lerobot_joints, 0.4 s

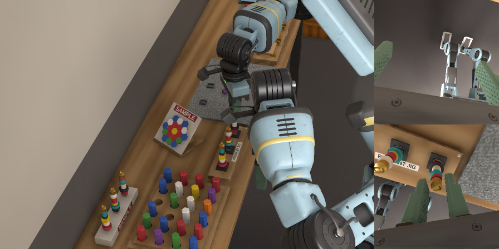R joints 128 20 -94 92 -82 88 -141, 518 -57 922, -1 0 -100, 54 -84 -1, 23. L joints 149 65 -81 124 -59 111 -114, 355 293 1093, 0 0 -100, 0 -100 0, 110. Torso joints 360. Base. Camera 187 1230 2040, 26 -71 -66, -95 -30 -5
{"right_j1.pos": 128.5, "right_j2.pos": 20.3, "right_j3.pos": -94.1, "right_j4.pos": 91.9, "right_j5.pos": -82.1, "right_j6.pos": 88.5, "right_j7.pos": -141.5, "right_grip.pos": 21, "left_j1.pos": 148.9, "left_j2.pos": 64.7, "left_j3.pos": -80.5, "left_j4.pos": 123.8, "left_j5.pos": -58.5, "left_j6.pos": 111.0, "left_j7.pos": -113.7, "left_grip.pos": 100, "t1.pos": 360.0, "forward.pos": 0.0, "left.pos": 0.0, "turn_left.pos": 0.0}

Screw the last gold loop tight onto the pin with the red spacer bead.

{"right_j1.pos": 128.0, "right_j2.pos": 20.2, "right_j3.pos": -94.0, "right_j4.pos": 91.8, "right_j5.pos": -82.5, "right_j6.pos": 88.5, "right_j7.pos": -163.5, "right_grip.pos": 21, "left_j1.pos": 148.6, "left_j2.pos": 64.8, "left_j3.pos": -80.7, "left_j4.pos": 124.0, "left_j5.pos": -58.8, "left_j6.pos": 110.8, "left_j7.pos": -113.8, "left_grip.pos": 100, "t1.pos": 362.1, "forward.pos": -0.2, "left.pos": 0.1, "turn_left.pos": 0.0}
